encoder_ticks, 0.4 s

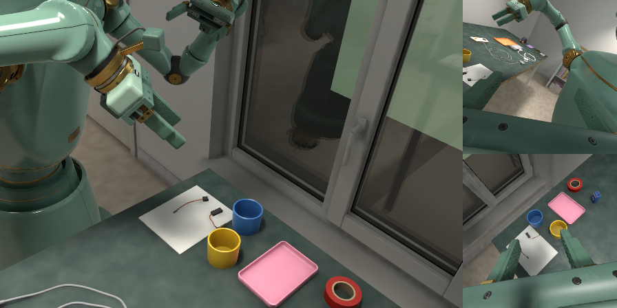R joints 12 111 25 122 -93 62 2, 547 -317 257, 62 25 -74, 40 -91 3, 60. L joints 56 17 2 114 -101 118 -54, 446 116 268, -27 -96 -7, -93 25 26, 110. Torso joints 147. Camera 730 -876 627, -13 81 -58, 97 21 8
2188,3314,2332,3434,988,2750,2068,60,2690,2243,2069,3349,894,3391,1434,110,147

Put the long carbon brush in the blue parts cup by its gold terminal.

1893,3491,2416,3310,1124,2633,1978,60,2690,2243,2069,3348,894,3391,1433,110,147
